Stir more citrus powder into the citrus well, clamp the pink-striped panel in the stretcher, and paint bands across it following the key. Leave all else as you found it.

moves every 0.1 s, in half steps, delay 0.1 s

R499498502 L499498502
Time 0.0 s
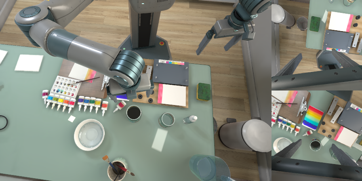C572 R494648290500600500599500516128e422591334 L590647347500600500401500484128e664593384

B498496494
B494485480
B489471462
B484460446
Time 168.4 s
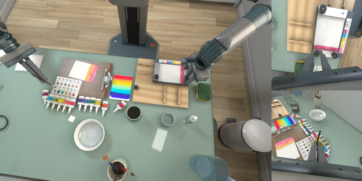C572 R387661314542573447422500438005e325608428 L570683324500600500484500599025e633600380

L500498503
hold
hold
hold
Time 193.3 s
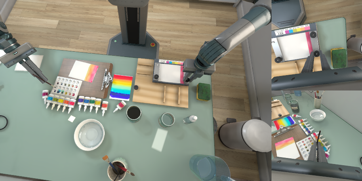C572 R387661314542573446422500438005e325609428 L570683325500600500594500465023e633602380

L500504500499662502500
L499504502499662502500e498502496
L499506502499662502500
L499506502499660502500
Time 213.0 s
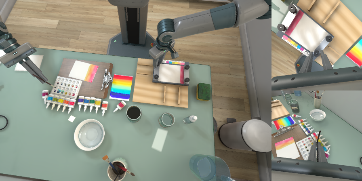C572 R387661314542573447422500438005e325609428 L530683349500600500430500429032e610589359

L502498501500334500500e496492499
L502500501500334500500
L502500501500336500500
L502500501498336499500e494494498
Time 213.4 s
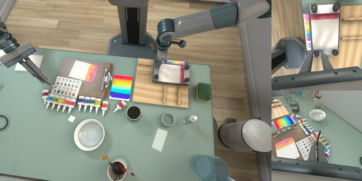C572 R387661314542573447422500438005e325609428 L530683349500600500519500402032e609588359

L502500501498336499500
L500498503498336499500e494492498
L500498503500336500500e496492499
L500498503500336500500
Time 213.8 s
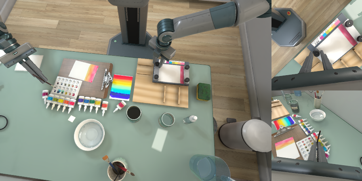C572 R387661314542573447422500438005e325609428 L530683349500600500586500449032e609587359

L502498501500336500500e496492499
L502498501500334500500
L502498501500334500500e497494500
L502500501500334500500
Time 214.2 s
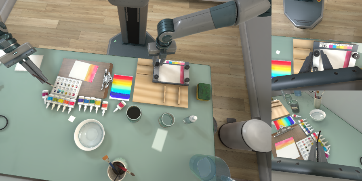C572 R387661314542573447422500438005e325609428 L530683349500600500598500521032e609586359

L502500501500336500500e493490499
L502500501500366500500
L502498501498412499500
hold
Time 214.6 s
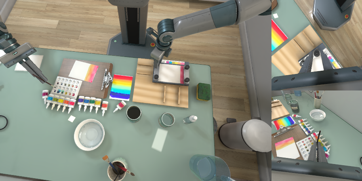C572 R387661314542573447422500438005e325609428 L530683349500600500549500587032e608584359

L500498503500482500500
hold
hold
L502498501500508500488
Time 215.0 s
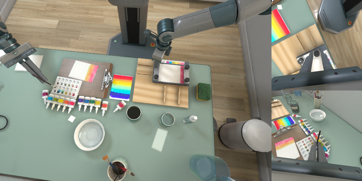C572 R387661314542573447422500438005e325609428 L529683349500600500542500591032e608584359

L502498501500548500500
L502498501500594500500e501506498
L502500501500632500500
L502500501500652500500e500508497
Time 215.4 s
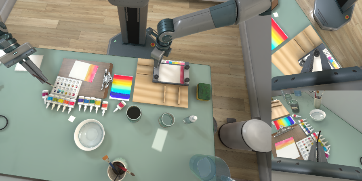C572 R387661314542573447422500438005e325609428 L530683349500600500571500571025e608585359

L502500501500660500493
L502500501500664500504e500506497
L502500501500664500500
L502500501500664500500e501504498
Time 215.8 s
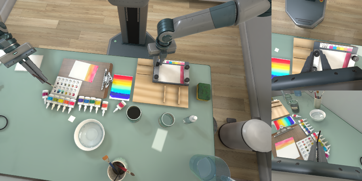C572 R387661314542573446422500438005e325609428 L530683350500600500600500495025e609586359

L502500501500664500500
L502500501500666500500e501506498
L502500501500666500500
L502500501500666500500e501506498
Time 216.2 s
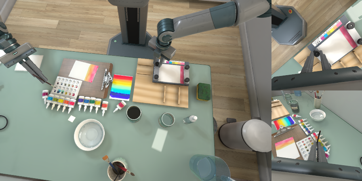C572 R387661314542573447422500438005e325609428 L530683349500600500562500422025e609587359

L502500501500664500500
L502500501500664500500e501504498
L502500501500664500500
L502500501500664500500e498502499
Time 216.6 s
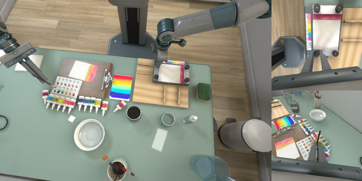C572 R387661314542573447422500438005e325609428 L530683349500600500482500402025e609588359

L502500501500664500500
L502498501500664500500
L502498501500666500500e498506499
L500498503500666500500
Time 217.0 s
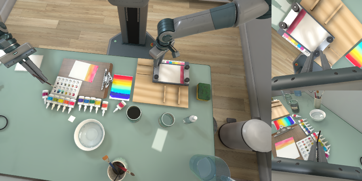C572 R387661314542573447422500438005e325609428 L530683349500600500414500449025e610589359

L500498503500666500500
L502498501500664500500e501508498
L502498501500664500500
L502498501500664500500e498500499
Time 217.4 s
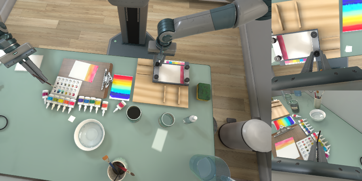C572 R387661314542573447422500438005e325609428 L530683349500600500405500531025e610590359

L502498501500658500500
L502498501500588500500
L502498501500496500510
L502498501500412500507e498498499
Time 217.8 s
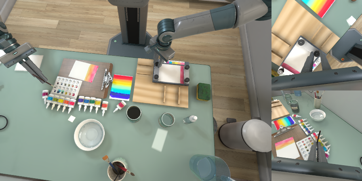C572 R387661314542573447422500438005e325609428 L530683349500600500437500578035e610590359

L502498501500364500500
L500500503500346500500e494492498
L500500503500340500500
L500500503500336500500e494492498
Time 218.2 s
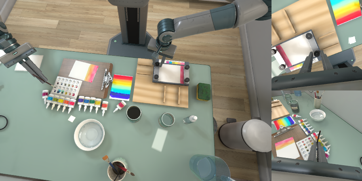C572 R387661314542573447422500438005e325609428 L530683349500600500404500526032e610590359

L502498501500336500500
L502498501500334500500e496492499
L502498501500336500500
L502498501500336500500e496494499
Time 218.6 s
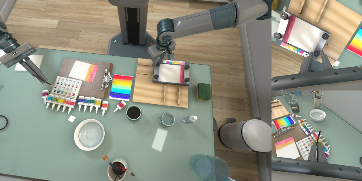C572 R387661314542573447422500438005e325609428 L530683349500600500423500436032e609589359

L502498501500336500500
L502498501499334502500e497494500
L502500501499334502500
L502500501499334502500e497494500
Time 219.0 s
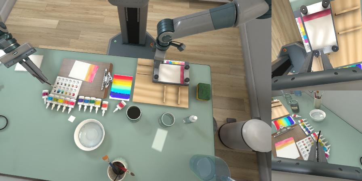C572 R387661314542573447422500438005e325609428 L530683349500600500498500400032e609588359

L502500501500336500500
L502498501500336500500e496492499
L502498501500336500500
L502498501500336500500e497492500
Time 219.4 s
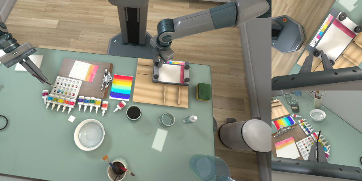C572 R387661314542573447422500438005e325609428 L530683349500600500574500432032e609587359

L500498503500336500500
L502498501500336500500e497490500
L500498503500336500500
L502498501500334500500
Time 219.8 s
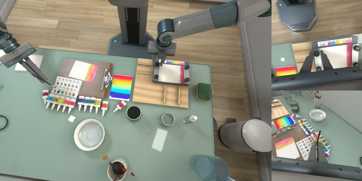C572 R387661314542573447422500438005e325609428 L530683349500600500599500511032e609586359

L500500503500334500500e494494498
L502500501500336500500
L502500501500366500500
L502498501500412500500
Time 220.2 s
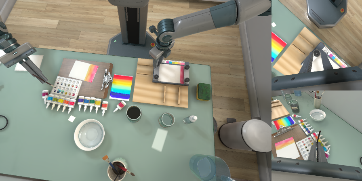C572 R387661314542573447422500438005e325609428 L530683349500600500559500581032e608585359

L502498501500454500500
hold
hold
hold
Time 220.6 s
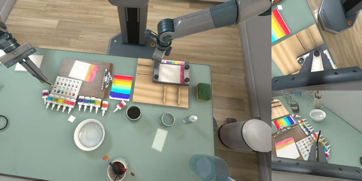C572 R387661314542573447422500438005e325609428 L530683349500600500542500591032e608585359

hold
L502500501500508500488
L502500501500548500500e494498498
L502500501500594500500
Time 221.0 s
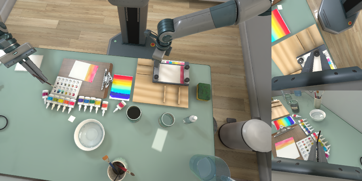C572 R387661314542573447422500438005e325609428 L530683349500600500546500589024e608585359

L502500501500632500500e497502497
L502500501500652500495
L502500501500660500500e500506497
L502500501500664500500
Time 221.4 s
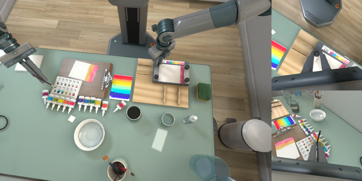C572 R387661314542573447422500438005e325609428 L530683349500600500593500537023e608586359

L502500501500664500500e501506498
L502500501500666500500
L502500501500664500500e500506497
L502500501500666500500
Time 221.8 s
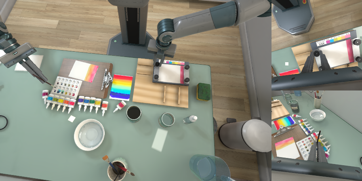C572 R387661314542573447422500438005e325609428 L530683349500600500589500455023e609587359

L502500501500664500500e500504497
L502500501500664500500
L502500501500664500500e497504497
L502500501500666500500
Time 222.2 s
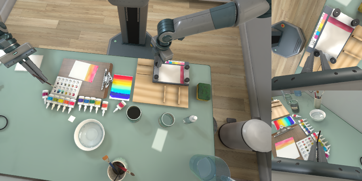C572 R387661314542573447422500438005e325609428 L530683349500600500525500403023e609588359

L502500501500666500500e500506497
L502500501500666500500
L502500501500664500500e501506498
L502500501500664500500
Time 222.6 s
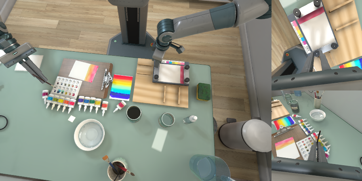C572 R387661314542573446422500438005e325609428 L530683349500600500443500418023e609589359

L502500501500664500500e501506498
L502500501500664500500
L502500501500664500500e501504498
L502500501500664500500
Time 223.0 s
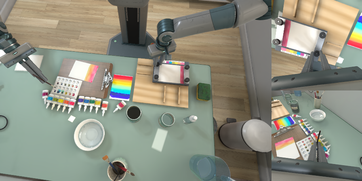C572 R387661314542573446422500438005e325609428 L530683349500600500401500489023e610590359

L502500501500666500500e498500499
L502498501500666500500
L502498501500660500500
L502498501500588500500e498504499
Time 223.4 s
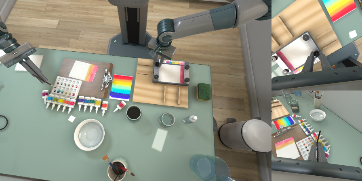C572 R387661314542573447422500438005e325609428 L530683349500600500420500560023e610590359

L502498501500496500510
L502498501500412500509e496496499
L502498501500364500500
L500500503500344500500e494492498
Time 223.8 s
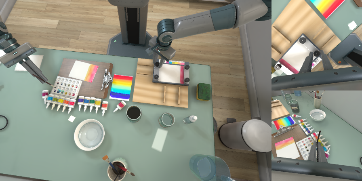C572 R387661314542573447422500438005e325609428 L530683349500600500416500554032e610590359

L500500503500338500500
L502500501500336500500
L502498501500336500500e496494499
L502498501500336500500
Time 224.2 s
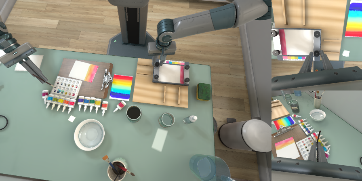C572 R387661314542573447422500438005e325609428 L530683349500600500404500474032e610589359

L502498501500336500500
L502498501500336500500e496494499
L502498501500334500500
L502498501500334500500e496492499
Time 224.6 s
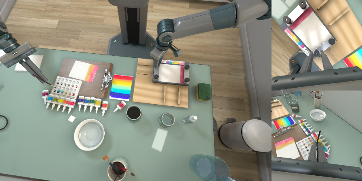C572 R387661314542573447422500438005e325609428 L530683349500600500447500415032e609589359

L500500503500334500500
L500500503500336500500e496494499
L502500501500336500500
L502498501498336499500e496492499
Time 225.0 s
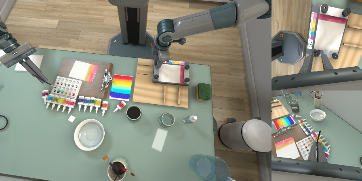C572 R387661314542573447422500438005e325609428 L529683349500600501539501408032e609587359

L502498501498336499500
L502498501498336499500e494494498
L502498501500336500500
L502498501500336500500e497492500
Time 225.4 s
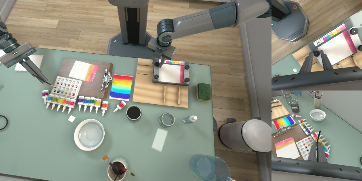C572 R387661314542573447422500438005e325609428 L530683349500600500595500469032e609587359

L502498501500334500500
L502500501500334500500e497490500
L500500503500334500500
L500500503500336500500
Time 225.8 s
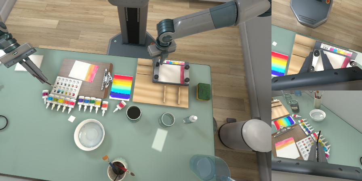C572 R387661314542573447422500438005e325609428 L530683349500600500586500551032e609586359

L502498504498366499500e494494498
L502498501498412499500
L502498501
L502498501500482500500
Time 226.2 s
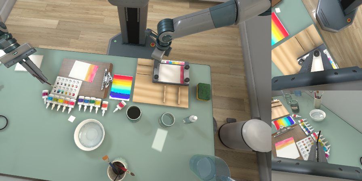C572 R387661314542573447422500438005e325609428 L530683349500600500546500589032e608585359

hold
hold
hold
L502500501500508500486
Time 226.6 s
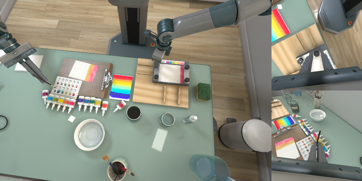C572 R387661314542573447422500438005e325609428 L530683349500600500541500591032e608585359

L502500501500546500500
L502500501500592500500e500504497
L502500501500630500500
L502500501500648500500e501504498
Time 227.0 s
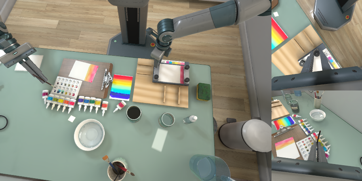C572 R387661314542573447422500438005e325609428 L530683349500600500570500572025e608585359

L502500501500656500490
L502500501500658500500e497506497
L502500501500660500500
L502500501500660500500e500506497
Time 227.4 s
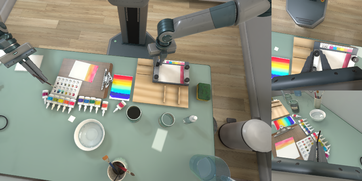C572 R387661314542573447422500438005e325609428 L530683349500600500600500509024e609586359

L502502501500660500500
L502502501500660500500e501504498
L502504501500660500500
L502504501500662500500
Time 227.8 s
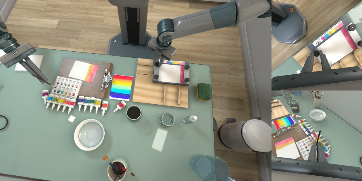C572 R387661314542573447422500438005e325609428 L530683349500600500574500433024e609587359

L502504501500662500500e500510497
L502506501500660500500
L502506501500660500500e500506497
L502506501500660500500
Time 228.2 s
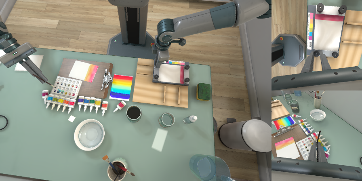C572 R387661314542573446422500438005e325609428 L530683349500600500489500401024e609588359

L502508501500660500500e498508496
L502508501500660500500e498508496
L502510501500654500500e498508496
L502510501500630500500e498508496
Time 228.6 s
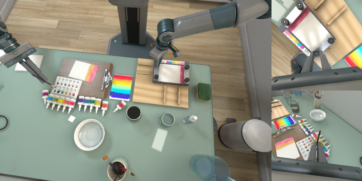C572 R387661314542573446422500438005e325609428 L530683349500600500426500433024e609588359

L502510501500602500500
L502510501500580500500
L502510501500570500500
L502508501500566500500
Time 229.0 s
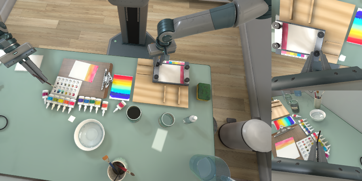C572 R387661314542573446422500438005e325609428 L530683349500600500402500482024e610589359

L502508501500564500500
L502508501500562500500e495506496
L502508501500562500500e495502496
L502508501500562500500e495502496
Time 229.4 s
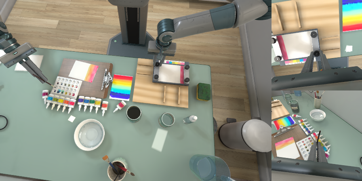C572 R387661314542573446422500438005e325609428 L530683349500600500402500519024e610589359

L502508501500562500500e497504497
L502508501500562500500e495506496
L502508501500562500500e495508496
L502508501500564500500e500504497
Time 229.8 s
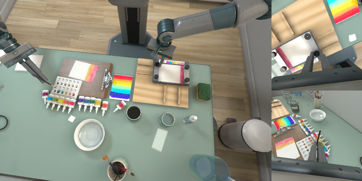C572 R387661314542573446422500438005e325609428 L530683349500600500411500546024e610589359

L502508501500564500500
L502508501500564500500
L502508501500562500500
L502500501500488500500e498500499
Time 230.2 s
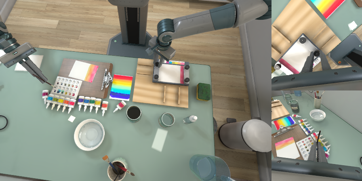C572 R387661314542573446422500438005e325609428 L530683349500600500430500571024e610589359

hold
hold
hold
hold
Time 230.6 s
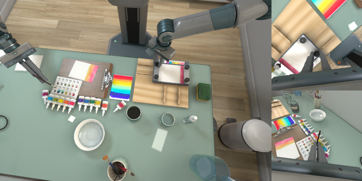C572 R387661314542573447422500438005e325609428 L529683349500600500425500567024e610589359

L502498501500496500516
hold
L502498501500498500500
hold
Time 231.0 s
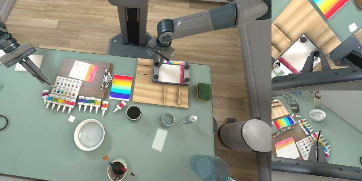C572 R387661314542573447422500438005e325609428 L530683349500600500424500565024e609589359

hold
hold
R502490501 L502490501
R502468501 L504470501500498500500
R517446496500498500500 L521450497500484500500
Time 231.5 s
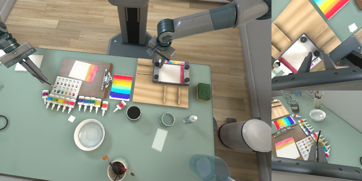C572 R387661314542573447422500438005e325609428 L530683349500600500424500565040e610589359

R552430484502494501500 L561438486500452500500
R595428469502488504500 L605436473500418500500e593488585
R635440456502482504500 L641440464499390502500e614502610
R663456447503480505500 L662444457499376502500e614510620
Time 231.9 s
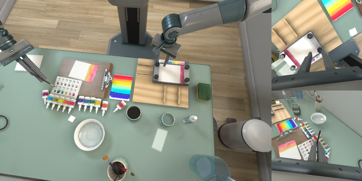C572 R394651311544574449424500435005e328604420 L538674347500600500410500544040e621586370

R674466443502478504500 L671448456500370500500e605520620
R678472442502478504500e584460357 L671448456500366500500e591526613
R678474442502476504500e594464357 L672448458501364498500e577530605
R678474442502476501500e604466361 L672448458501364498500e563532593
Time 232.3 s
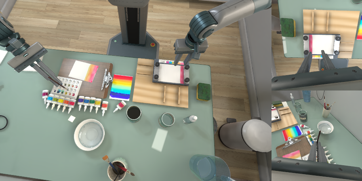C572 R420646303547576455432499427005e339598399 L563666340499600500402499478040e636590388

R678474442502476501500 L673448456501364498500e552530582
R678474442502476501500 L672450455501366498500e541530567
R676472443502478501500 L666450455500370497500e529522553
R676474443502478501500 L651454461500382497500e521516541
